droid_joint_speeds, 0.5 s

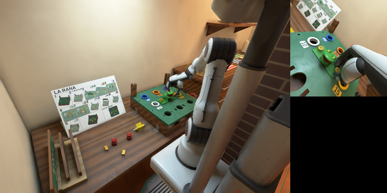R joints 52 8 113 26 66 -117, 461 -291 142, 1 0 -100, 92 38 1, 25, tips 21 43 177, 33 89 178, 9 89 178, -14 57 94, -30 55 85. Torso joints 386. Base. Camera -142 527 705, 64 -56 -52, -63 -77 5

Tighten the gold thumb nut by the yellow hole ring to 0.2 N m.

[0.00, 0.00, 0.00, 0.00, 0.00, 0.00, 0.89, 0.000, 0.007, -0.003, 0.000, -0.014, 0.000, 0.000, -0.007, -0.002, 0.000, 0.000, 0.000, 0.000, 0.000, 0.000, 0.000, 0.000, 0.000, 0.000]
